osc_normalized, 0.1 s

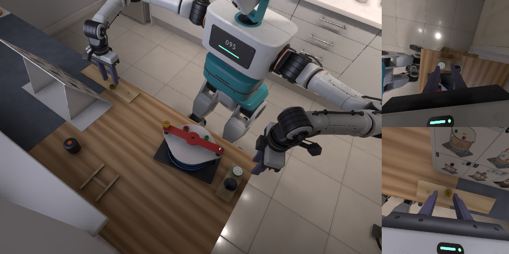R 475 -394 879, 0 0 -100, 26 -97 0, 50. L 410 350 997, 0 0 -100, 88 47 0, 34. Base. Camera 795 337 1647, -44 -31 -84, -68 73 8

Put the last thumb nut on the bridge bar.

[-0.008, -0.027, -0.010, -0.007, 0.005, -0.038, 0.22, 0.000, 0.000, 0.000, 0.000, 0.000, 0.000, 0.47, 0.000, 0.000, 0.000]
